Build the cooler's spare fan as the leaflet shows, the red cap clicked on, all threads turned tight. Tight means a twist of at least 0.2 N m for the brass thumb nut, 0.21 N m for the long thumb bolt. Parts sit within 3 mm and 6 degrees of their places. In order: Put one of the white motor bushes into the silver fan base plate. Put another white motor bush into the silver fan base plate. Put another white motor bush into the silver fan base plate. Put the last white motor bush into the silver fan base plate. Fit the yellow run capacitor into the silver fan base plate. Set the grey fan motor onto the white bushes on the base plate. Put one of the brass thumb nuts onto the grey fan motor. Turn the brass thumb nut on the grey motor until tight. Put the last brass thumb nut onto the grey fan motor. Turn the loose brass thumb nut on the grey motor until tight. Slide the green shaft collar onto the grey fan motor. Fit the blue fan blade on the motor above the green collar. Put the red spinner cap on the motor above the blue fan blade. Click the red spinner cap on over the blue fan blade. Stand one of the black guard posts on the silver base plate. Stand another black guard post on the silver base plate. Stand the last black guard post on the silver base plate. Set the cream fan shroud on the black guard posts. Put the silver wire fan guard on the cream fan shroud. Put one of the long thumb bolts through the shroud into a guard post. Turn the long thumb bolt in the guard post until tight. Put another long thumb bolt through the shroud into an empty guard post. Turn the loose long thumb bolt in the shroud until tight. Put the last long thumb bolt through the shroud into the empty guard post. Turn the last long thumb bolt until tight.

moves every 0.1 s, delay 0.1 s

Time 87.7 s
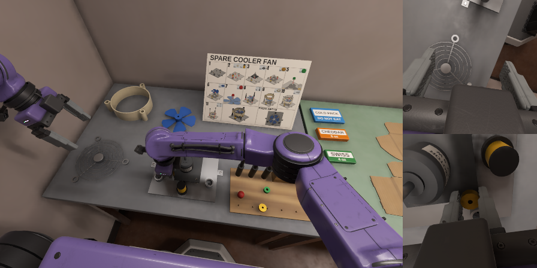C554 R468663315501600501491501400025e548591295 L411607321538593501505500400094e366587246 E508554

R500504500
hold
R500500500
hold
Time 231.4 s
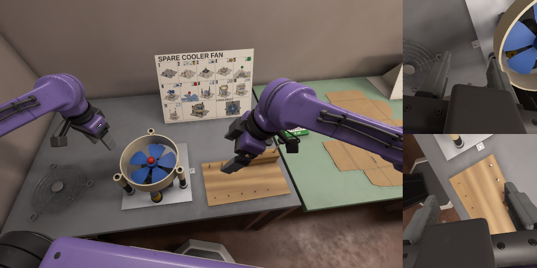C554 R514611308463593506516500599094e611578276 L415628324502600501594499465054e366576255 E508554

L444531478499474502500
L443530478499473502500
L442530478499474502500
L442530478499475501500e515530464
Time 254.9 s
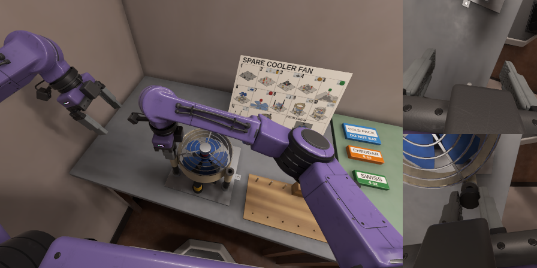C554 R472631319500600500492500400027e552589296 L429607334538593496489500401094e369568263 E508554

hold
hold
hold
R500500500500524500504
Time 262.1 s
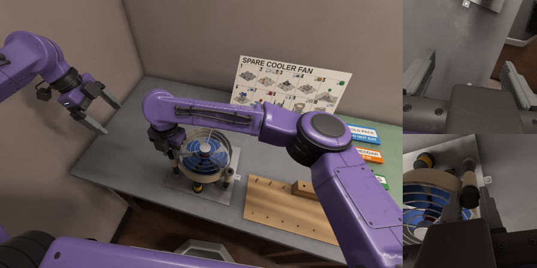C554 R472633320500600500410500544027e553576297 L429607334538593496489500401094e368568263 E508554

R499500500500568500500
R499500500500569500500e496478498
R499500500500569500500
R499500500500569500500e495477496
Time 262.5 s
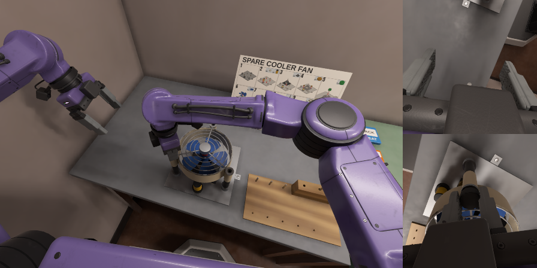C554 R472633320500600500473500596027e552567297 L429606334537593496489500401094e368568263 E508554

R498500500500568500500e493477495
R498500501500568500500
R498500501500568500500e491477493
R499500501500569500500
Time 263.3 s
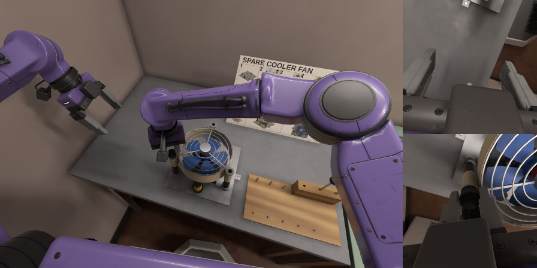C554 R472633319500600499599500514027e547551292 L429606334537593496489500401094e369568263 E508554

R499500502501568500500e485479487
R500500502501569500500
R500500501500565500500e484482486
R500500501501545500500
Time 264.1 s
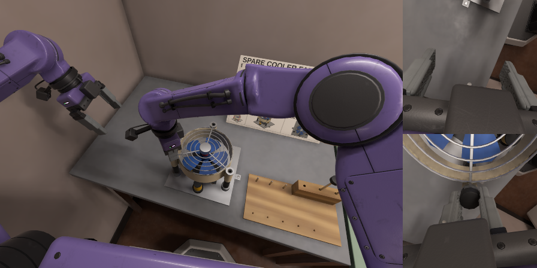C554 R472633319500600500545500411027e538540285 L429606334538593496489500401094e369568263 E508554

R500500501500476500511
R500500501500452500500e514514512
R500500501500434500500
R501500500500432500500e519522516
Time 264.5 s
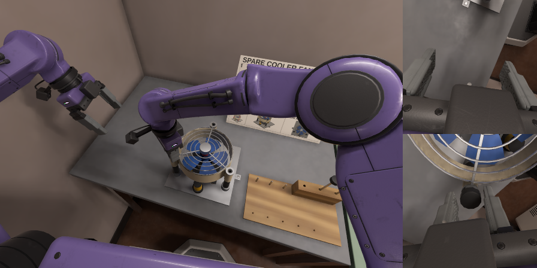C554 R472633320500600500565500424038e540541286 L429606334538593496489500401094e369568263 E508554

R501500500500432500500
R500500499500432500500e516524513
R500500500500431500500
R500500500500431500500e513524510
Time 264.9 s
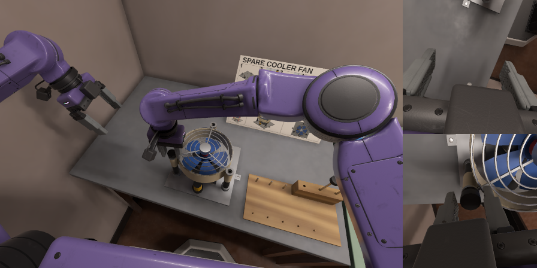C554 R472633320500600500600500498038e546549291 L429606334538593496489500401094e368568263 E508554

R500500500500432500500
R500500500500432500500e510525508
R500500500500432500500
R500500500500432500500e508526506
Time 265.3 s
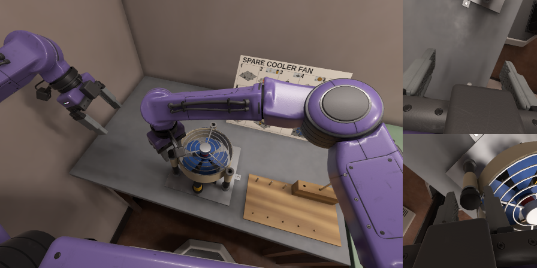C554 R472633319500600500567500574038e550557294 L429606334538593496489500401094e369568263 E508554

R500500500500432500500
R500500500500432500500e506526504
R500500500500431500500
R501501500500431500500e505524502
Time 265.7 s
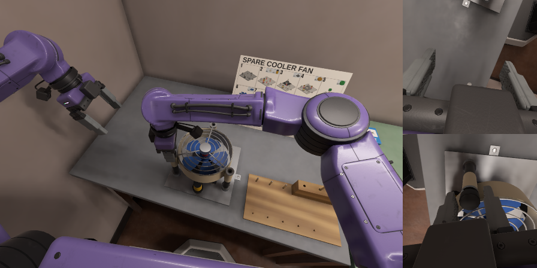C554 R472633320500600500489500599038e552566296 L429606334538593496489500401094e369568263 E508554

R501500500501432500500e502524502
R500500499500432500500
R500500499500432500500e500523500
R500501500500432500500
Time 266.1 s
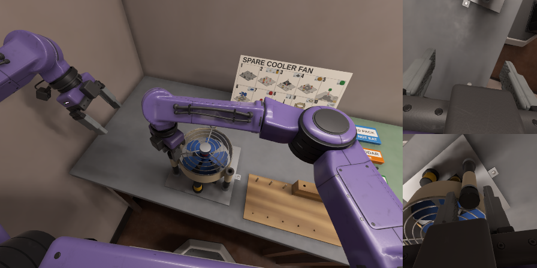C554 R472633319500600500418500558038e553575297 L429606334538593496489500401094e369568263 E508554

R500500500500432500500e501523498
R500500500500432501500
R500500499500431500500e498524497
R500500500501435500500
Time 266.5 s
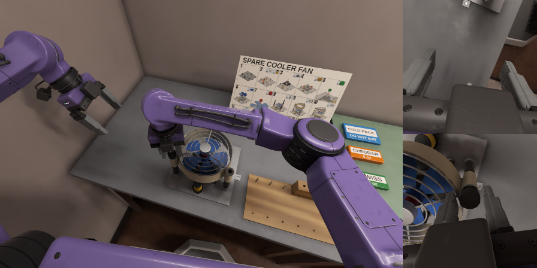C554 R472633319500600500403500477038e553583297 L429607334538593496489500401094e369568263 E508554

R500500500501455500500
R500500500500478500500
hold
hold
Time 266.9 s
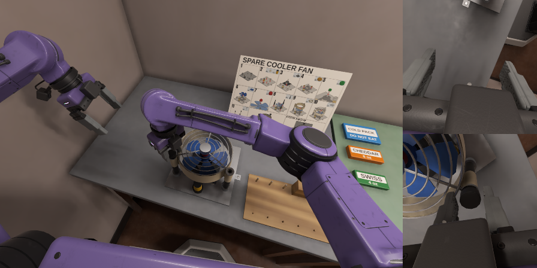C554 R472633320500600500433500425038e552588296 L429607334538593496489500401094e369568263 E508554

hold
R500500500500524500482e501495501
R500500500500547500500
R500500500500565500500e502481503
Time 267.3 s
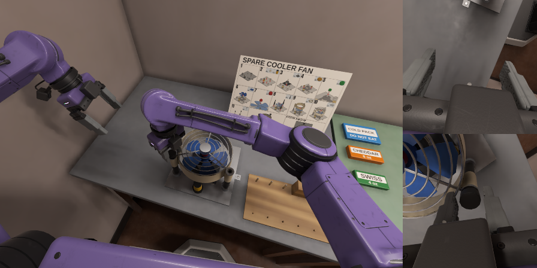C554 R472633319500600500430500429038e552587296 L429607334538593496489500401094e369568263 E508554

R501499500500568500500
R501500500500568500500e501480502
R501499500500568500500e502479501
R499500500500569500500e500482501
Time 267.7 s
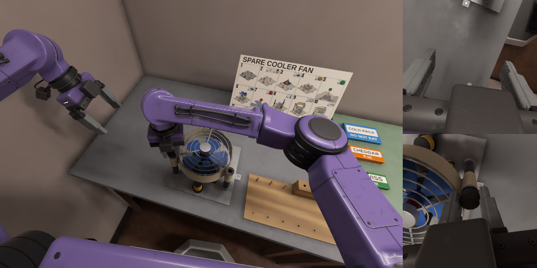C554 R472633320500600500400500503027e553579297 L429606334537593496489500401094e369568263 E508554

R499500500500569500500
R499500500500569500500e499477499
R499500500500568500504
R499500500500568500500e497478498
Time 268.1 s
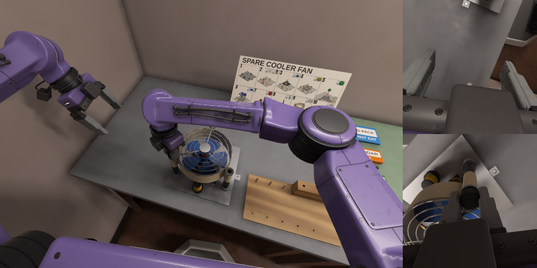C554 R472634320500600500436500577027e552572297 L429607334537593496489500401094e368568263 E508554

R499500500500568500500e497478497
R499500500500568500500
R499500501500569500500e494476495
R499500501500569500500e492478495
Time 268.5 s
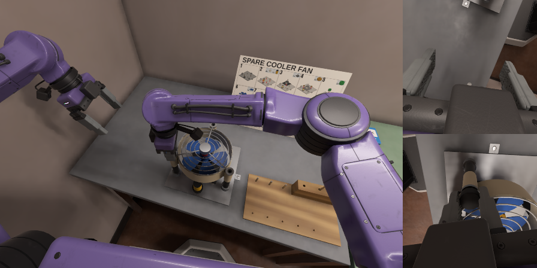C554 R472633319500600500515500599027e552564296 L429606334537593496489500401094e368568263 E508554

R499500501500569500500
R499500501500568500500e490477493
R499500501500568500500
R499500501500568500500e488478491
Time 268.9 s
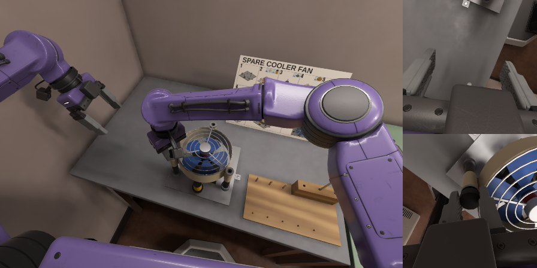C554 R472633319500600500584500554027e549555294 L429606334537593496489500401094e368568263 E508554

R499500501500568500500
R499500501500568499500e486479488
R499500501500568499500
R500500501500569499500e483480486
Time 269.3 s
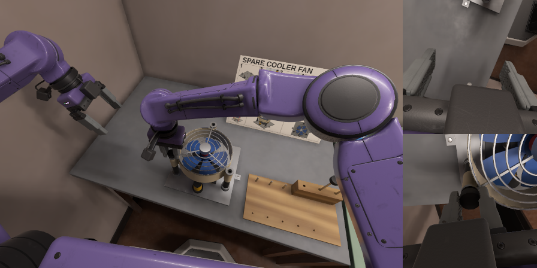C554 R472634319499600500596500473027e544547290 L429606334537593496489500401094e368568263 E508554

R500500501500565499500
R500500501501545499500
R500500501501522499500
hold
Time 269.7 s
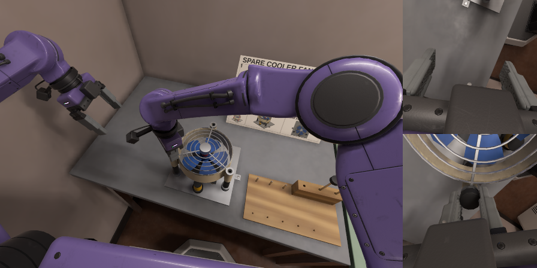C554 R472634319500600500550500413027e539540285 L429606334538593496489500401094e369568263 E508554

hold
hold
R500500501500476500511e509508507
R500500501500452500500
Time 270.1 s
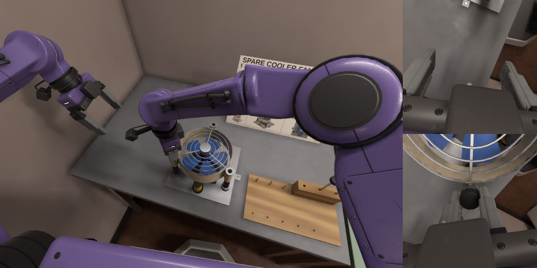C554 R472634319500600500545500411027e538540285 L429606334538593496489500401094e369568263 E508554

R500500500500434500500e519521516
R501500500500432500500
R501500500500432500500e517523514
R500500500500432500500
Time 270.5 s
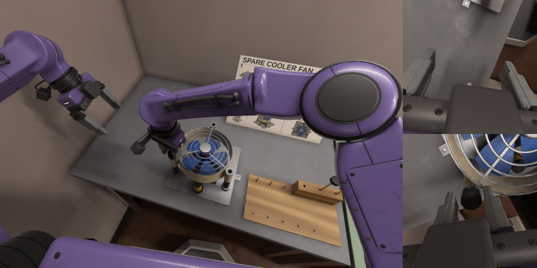C554 R472633319500600500591500458038e543546289 L429607334538593496489500401094e369568263 E508554

R500500500500432500500e514524511
R500500500500432500500
R500500500500432500500e511525509
R500500500500431500500
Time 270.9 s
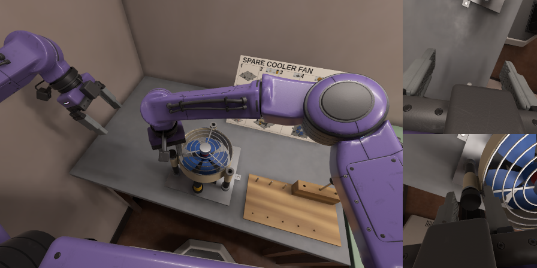C554 R472633320500600500592500539038e548554293 L429607334538593496489500401094e369568263 E508554

R500500500500431500500e509526507
R500500499500432500500
R500500500500432500500e508525504
R500500500500432500500
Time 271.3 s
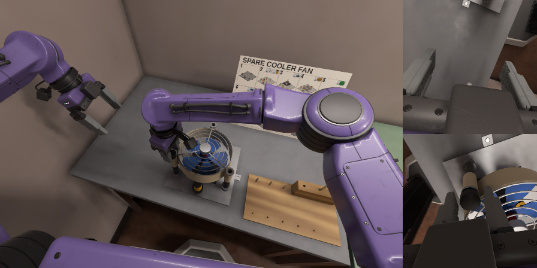C554 R472634320500600500531500595038e551563296 L429607334538593496489500401094e369568263 E508554

R500501500500432500500e503525503
R500500500500432500500
R500500499500432500500e503525502
R501500500501432500500
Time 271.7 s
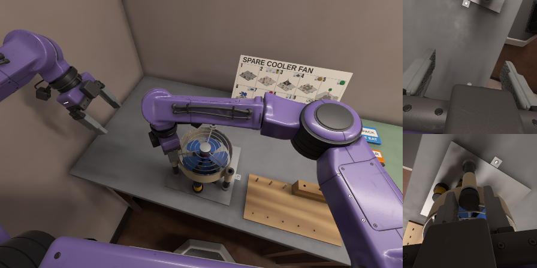C554 R472633320500600500449500586038e553571297 L429606334538593496489500401094e369568263 E508554

R501500500500432500500e501523500
R500500500500431500500
R500500500500431500500e498523499
R499500500500432501500
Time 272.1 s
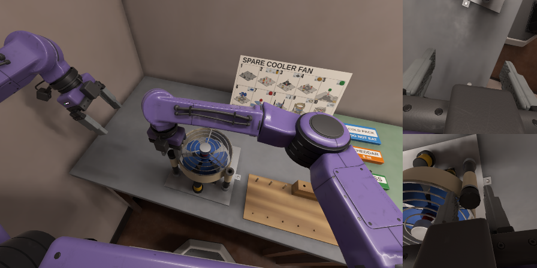C554 R472633320500600500402500519038e553578297 L429606334537593496489500401094e369568263 E508554

R500501499500432501500e500525497
R501500500500436500500
R501500499500455500500
hold
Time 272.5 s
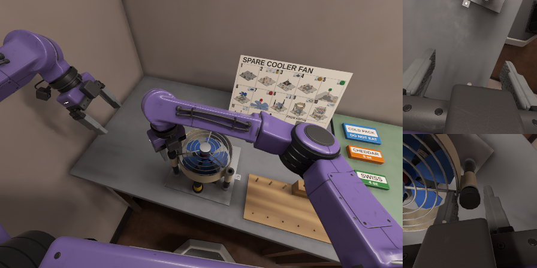C554 R472633319500600500420500440038e553586296 L429606334538593496489500401094e369568263 E508554

R500500500500494500500
R500500500
hold
R500500500500504500482e500503499
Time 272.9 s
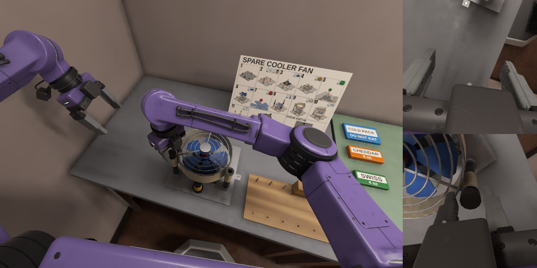C554 R472633320500600500434500425038e552587296 L429606334538593496489500401094e369568263 E508554

R500500500500524500500e501498500
R500500500500546500500
R500500500500563500500e503480503
R500500500500568500500
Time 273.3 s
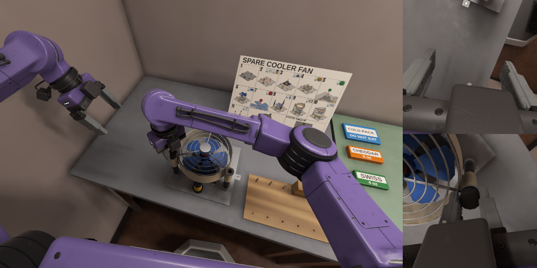C554 R472634320500600500417500444027e552586296 L429607334538593496489500401094e369568263 E508554

R500500500500569500500e503478502
R500500500500568500504e500480502
R500500500500568500500
R499500500500568499500e497480500
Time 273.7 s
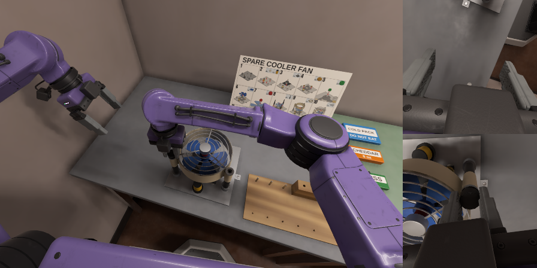C554 R472633320500600500403500524027e553578297 L429606334537593496489500401094e368568263 E508554

R499500500500569499500
R499500500500569500500e497479499
R499500500500569500500
R499500500500568500500e497478497
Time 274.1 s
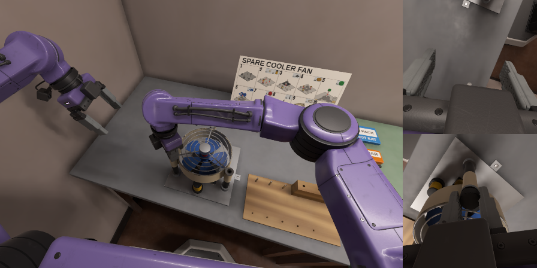C554 R472634320500600500454500589027e552571297 L429607334537593496489500401094e368568263 E508554

R499500500500568500500
R499500501500568500500e494479496
R499500501500568500500
R499500501500568500500e492478494
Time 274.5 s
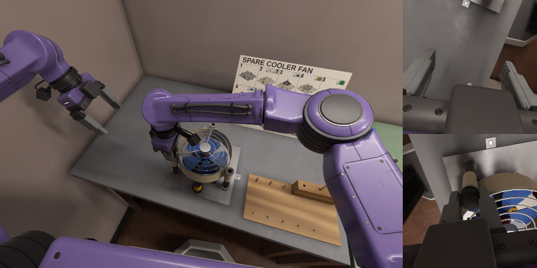C554 R472633319500600500536500593027e551562296 L429606334537593496489500401094e368568263 E508554

R499500501500569500500
R499500501500569500500e490478492
R499500501500569500500
R499500501500568500500e488479490
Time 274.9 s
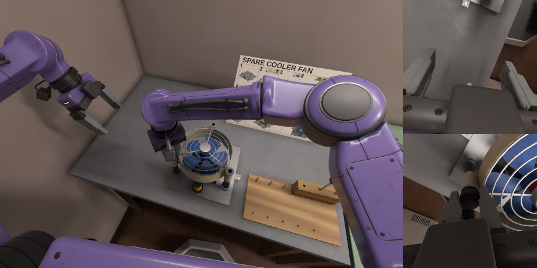C554 R472634319500600500594500535027e548553293 L429606334537593496489500401094e368568263 E508554

R499500501500568500500
R499500501500568499500e485480488
R500500501500568499500
R500500501501564499500e483482487
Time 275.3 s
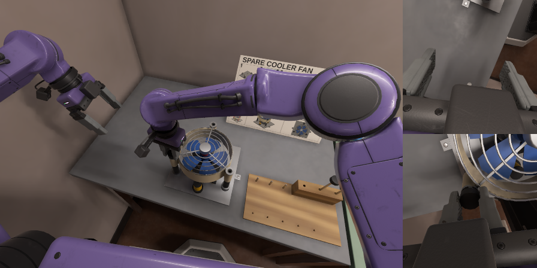C554 R472634319499600499588500453027e543545289 L429606334537593496489500401094e368568263 E508554

R500500501501545499500
hold
R500500501500506500500
hold
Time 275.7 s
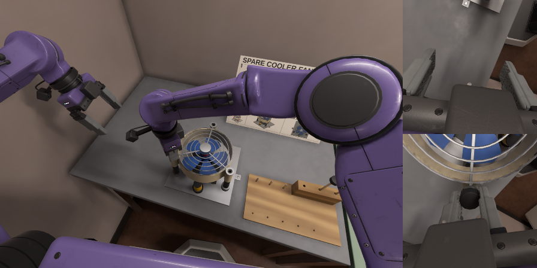C554 R472634319500600500546500411027e539541286 L429607334538593496489500401094e369568263 E508554

hold
R500500501500476500511
R500500501500452500500e513514511
R500500501500434500500
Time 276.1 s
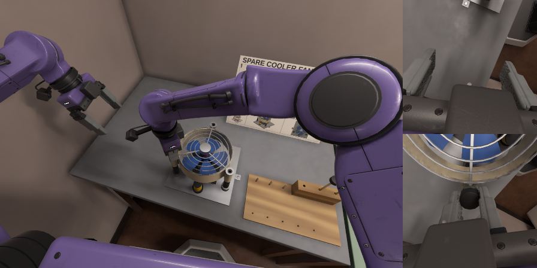C554 R472634319500600500549500413029e539541286 L429607334538593496489500401094e369568263 E508554

R501501500500431500500e517522514
R501500500500432500500
R500500499500432500500e515524512
R500500500500432500500
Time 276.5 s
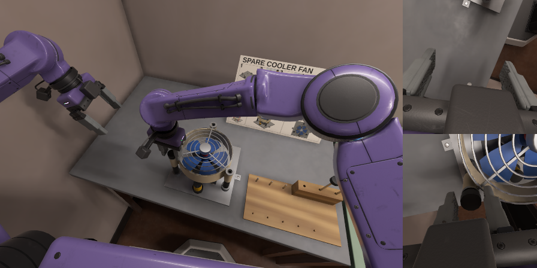C554 R472634319500600500597500477038e545548290 L429606334537593496489500401094e368568263 E508554

R500501500500432500500e513527511
R500500500500432500500
R500500500500432500500e509526508
R500500500500432500500
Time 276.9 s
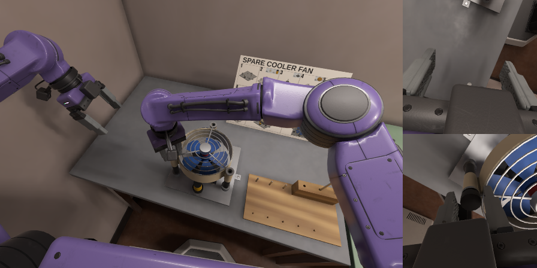C554 R472634319500600500582500558038e549557294 L429606334538593496489500401094e369568263 E508554

R500500499500432500500e507524505
R501500500500432500500
R501500500500432500500e505525504
R500500500500432500500
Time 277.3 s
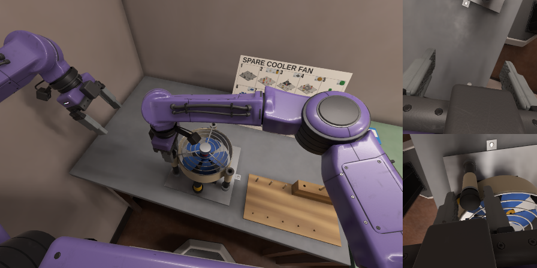C554 R472633319500600500511500599038e552565296 L429606334538593496489500401094e369568263 E508554

R500500500500432500500e503525502
R500500500500432500500
R500500500500432500500e502524500
R500500500500433501500
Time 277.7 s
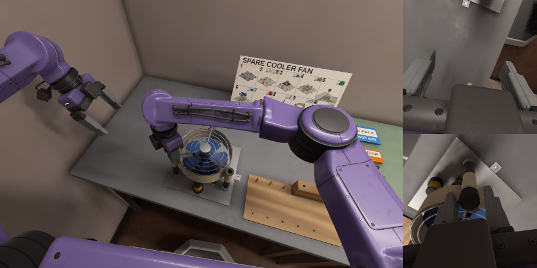C554 R472634320500600500433501574038e553574297 L429607334538593496489500401094e369568263 E508554

R500500500500432501500e502523499
R500500499500432501500
R500500499501432500500e498522498
R500500499501432500500
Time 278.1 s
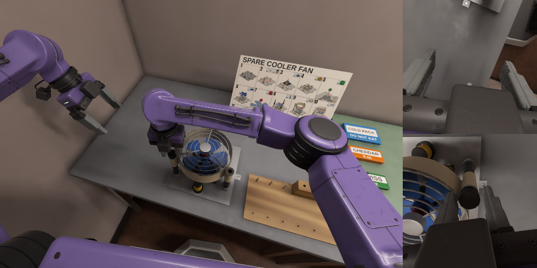C554 R472634320500600499400500500038e553581297 L429606334538593496489500401094e369568263 E508554

R500500500501436500500e497521497
R500500500500455500500
hold
hold
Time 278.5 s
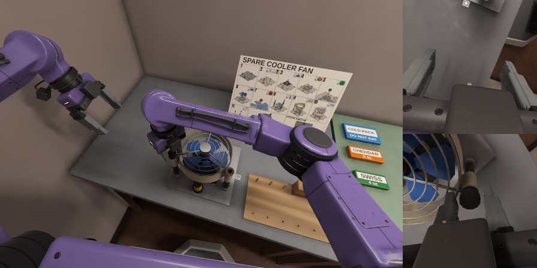C554 R472634319500600500428500430038e552588296 L429606334538593496489500401094e369568263 E508554

hold
R500500500500524500479e501494501
R500500500500549500500
R501500500500567500500e504480503
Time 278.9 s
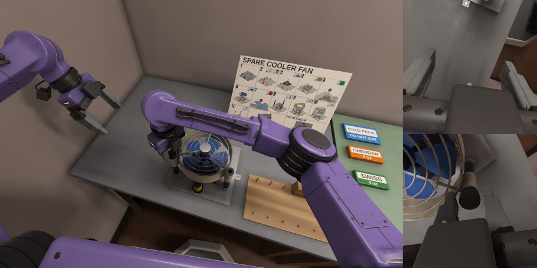C554 R472634319500600500428500431034e552588296 L429607334538593496489500401094e369568263 E508554

R500500500500571500500e501478503
R500500500500571500500e501480502
R500500499500571500500
R499500499500570500500e500477500
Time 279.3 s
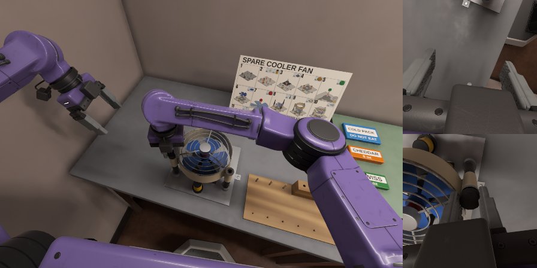C554 R472634320500600500400500508027e553580297 L429606334537593496489500401094e368568263 E508554

R499500499500570500500e498477500
R499500500500570500500e499480499
R499500500500571500500
R499500500500571500500e496477498
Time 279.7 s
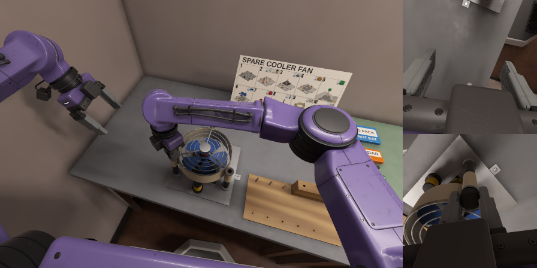C554 R472634320500600500442500581027e553572297 L429606334537593496489500401094e368568263 E508554

R499500500500571500500
R498500500500570500500e494477496
R498500501500570500500e493477495
R498500501500571500500
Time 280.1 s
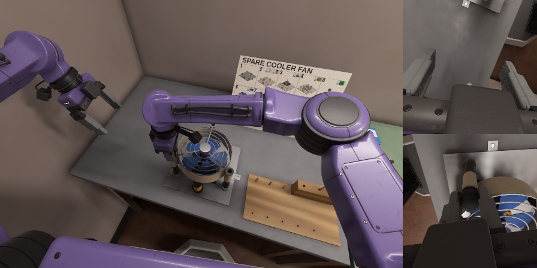C554 R472634319500600500525500597027e551563296 L429607334537593496489500401094e368568263 E508554

R498500501500571500500e491477493
R499500501500571500500
R499500501500570500500e490478492
R499500502500570500500
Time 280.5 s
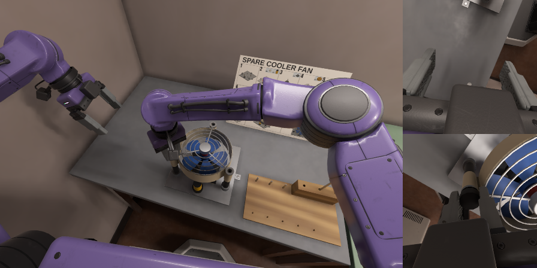C554 R472634319500600500591500542027e548555294 L429606334537593496489500401094e368568263 E508554

R499500502500571500500e486478489
R499500502501571500500
R500500502501567499500e485480487
R500500502501546499500
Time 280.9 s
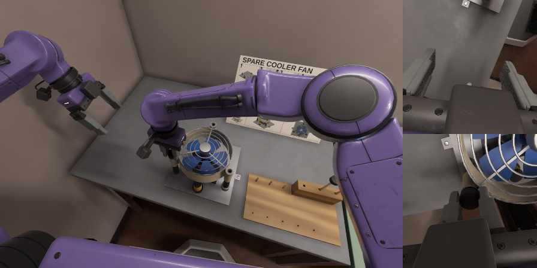C554 R472634319499600499591500458027e544547290 L429606334537593496489500401094e368568263 E508554

R500500502500523499500
hold
hold
hold
